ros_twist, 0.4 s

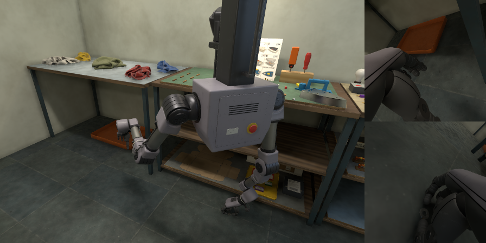R 131 -167 -2, 1 4 -100, 57 82 3, 15, tips 16 25 108, 23 68 110, 5 44 74, -11 40 66, -27 37 60. L 592 425 386, 0 0 -100, -100 0 0, 96, tips 15 12 123, 26 -105 124, 5 -106 125, -16 -106 122, -40 -102 103. Base. Camera -680 429 1141, 86 -28 -43, -30 -95 1

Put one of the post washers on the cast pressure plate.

right_twist: {linear: {x: 0.003, y: 0.000, z: -0.006}, angular: {x: 0.00, y: 0.01, z: 0.00}}
right_gripper: {position: 0.016}
right_thumb: {thumb_x: 0.000, thumb_y: 0.000, thumb_z: 0.000}
right_index: {index_x: 0.000, index_y: 0.000, index_z: 0.000}
right_middle: {middle_x: 0.000, middle_y: 0.000, middle_z: 0.000}
right_ring: {ring_x: 0.000, ring_y: 0.000, ring_z: 0.000}
right_little: {little_x: 0.000, little_y: 0.000, little_z: 0.000}
left_twist: {linear: {x: 0.000, y: 0.000, z: 0.000}, angular: {x: 0.00, y: 0.00, z: 0.00}}
left_gripper: {position: 0.096}
left_thumb: {thumb_x: 0.000, thumb_y: 0.000, thumb_z: 0.000}
left_index: {index_x: 0.000, index_y: 0.000, index_z: 0.000}
left_middle: {middle_x: 0.000, middle_y: 0.000, middle_z: 0.000}
left_ring: {ring_x: 0.000, ring_y: 0.000, ring_z: 0.000}
left_little: {little_x: 0.000, little_y: 0.000, little_z: 0.000}
cmd_vel: {linear: {x: 0.000, y: 0.000}, angular: {z: 0.000}}
